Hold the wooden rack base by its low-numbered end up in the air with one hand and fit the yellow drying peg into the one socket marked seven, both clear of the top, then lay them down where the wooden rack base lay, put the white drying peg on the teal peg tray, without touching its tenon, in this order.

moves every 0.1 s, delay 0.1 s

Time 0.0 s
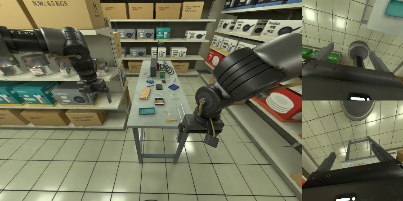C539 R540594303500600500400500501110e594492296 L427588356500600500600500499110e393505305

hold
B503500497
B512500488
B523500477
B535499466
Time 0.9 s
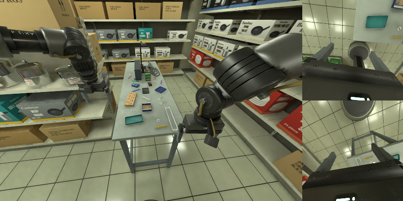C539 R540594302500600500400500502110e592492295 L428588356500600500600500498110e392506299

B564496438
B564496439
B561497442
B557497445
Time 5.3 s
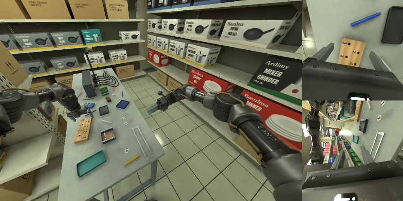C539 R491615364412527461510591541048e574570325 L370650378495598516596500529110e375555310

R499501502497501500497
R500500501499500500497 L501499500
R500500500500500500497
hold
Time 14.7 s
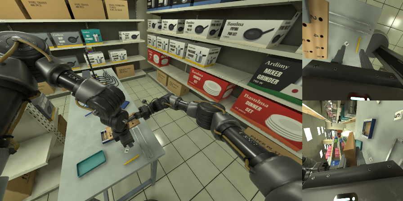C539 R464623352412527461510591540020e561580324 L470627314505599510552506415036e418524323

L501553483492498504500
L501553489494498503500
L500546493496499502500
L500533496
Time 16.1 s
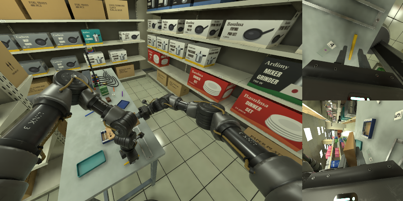C539 R464623352412527461510591540020e560580324 L470654309500600500554500416033e425548329

L500510499
L500511499
L501509499
L501505500
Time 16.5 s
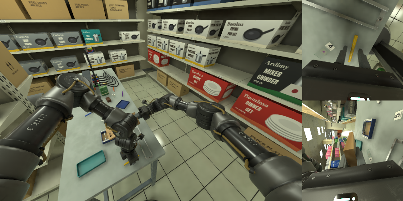C539 R464623352412527461510591540020e560580324 L470658309500600500554500416033e426552329

hold
hold
L500500499500500500467
hold
hold
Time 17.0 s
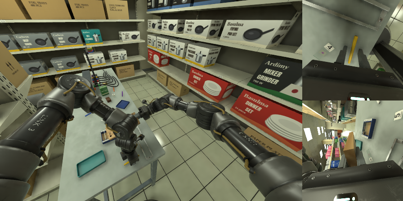C539 R464623352412527461510591540020e560580324 L471659309500600500554500416015e426553329

hold
hold
L500500500
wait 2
R501500500498503499500 L500488501
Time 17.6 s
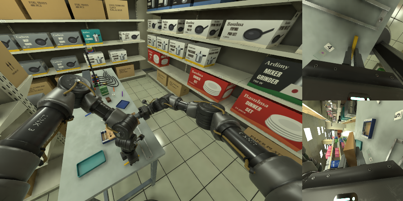C539 R464623352412527461510591540020e560580324 L471659309500600500554500416008e426553329

R502501501496506498500 L499475502501500499500
R504502502494509497500 L498461506503499498500
R505503501492511497500 L495453511506497497500e482457493
R506504502491513497500 L492450519509494494500e473454488
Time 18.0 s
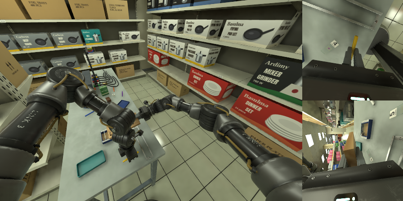C539 R465625353409529471520594529020e567584322 L469642312504600506557503418008e421540327

R506504502490513498500 L489451526512492491500e462459484
R506503503490514499500 L486455533515491488500e452469480
R505503503490514500500 L483460539517490485500
R505504503489514501500 L482467544519488482500
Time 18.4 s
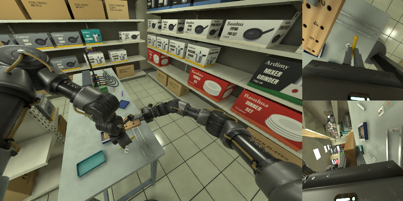C539 R467626354405528484526596513020e576592318 L464625324517595525567508426008e402527319

R506503503489513501500 L481471547520487480500
R506503503489513502500 L480477547520488478500
R507503503489513503500 L480481547521488477500
R506503502488513505500 L480486546520489476500e434558456
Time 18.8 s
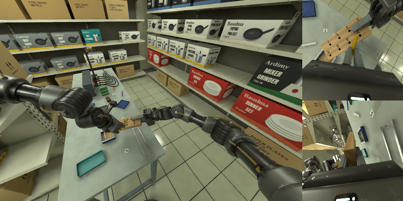C539 R470628356403525498525597493020e583601313 L457615343536576553580503440008e373538306

R506503502489512505500 L480489545519490475500e443564451
R506502502490511505500 L480494543519491474500e455567452
R506502502491509505500 L479498540519492474500e471562460
R504501501493507505500 L481502533517494476500
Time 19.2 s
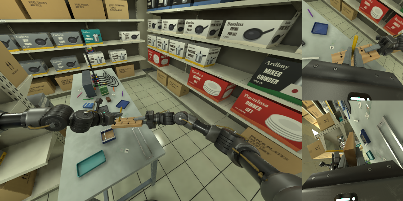C539 R472629357402518511515595474020e587609306 L448613363550541576586485451008e356562289

R503501501495505504500 L486506524515496479500
L493510514511497485500
L497511505508498490500
R500499500500500501500 L500509500
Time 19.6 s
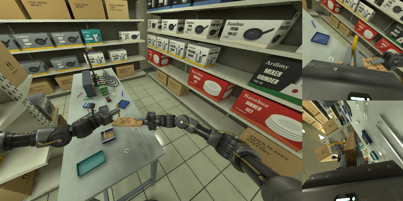C539 R473629357402517514512595471020e587612304 L445616368553521582584476452008e355576285

L501505499
L502502499
hold
L501501499
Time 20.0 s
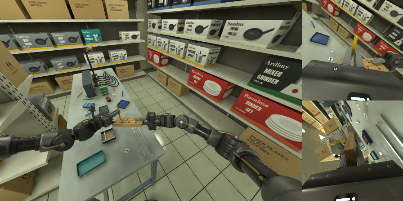C539 R473629357402516514512595471020e587612304 L445617368553519582584475451008e356578285

L501501499500500499500
hold
hold
L500499500
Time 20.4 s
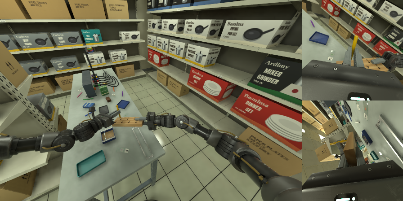C539 R473629357402516514512595471020e587612304 L445617368554519582584474451008e356579285

hold
hold
L500499500
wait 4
L502502499
L502504499
L502506499
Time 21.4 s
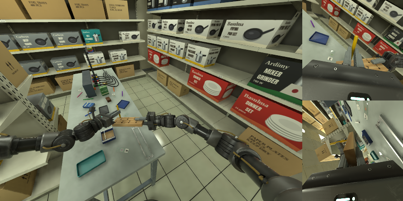C539 R473629357402517514512595471020e587612304 L446618368554519582584474452008e356579285

L501505498
L501504498
L501504498
L501504499
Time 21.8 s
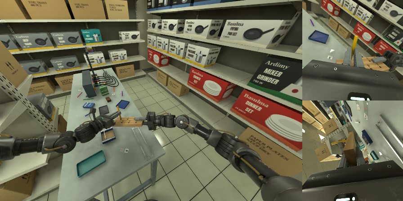C539 R473629357402517514512595471020e587612304 L446620367554519582584474451008e357581285

L500503499
R500499500500500501500 L500503498
R500499500500500502500 L501504498
R500498500501501503500 L501505498
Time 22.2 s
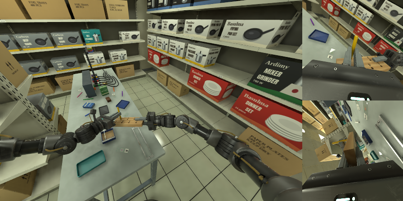C539 R473630357402516514512595470020e587612304 L446621367553518583584474452008e357582285

L501505498
R500496500501501504500 L501506497
L501506497
R500497500501501504500 L501506497
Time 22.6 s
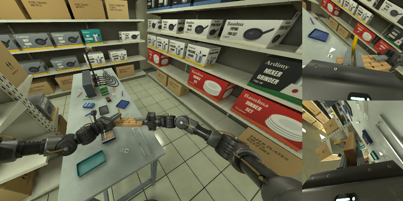C539 R473630357402515514511595471020e587613303 L446623366553518583584474452008e357583285

R500496501501501505500 L501506498
L501506498
L501506498
hold
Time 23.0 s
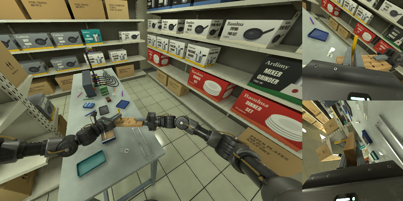C539 R473630357402515514510595471020e587613303 L447624366553518583584474451008e358584285

hold
R499496500
R499496500501501503500 L500502498
R499497500501500502500 L500500499
R500498500500500501500 L500498500
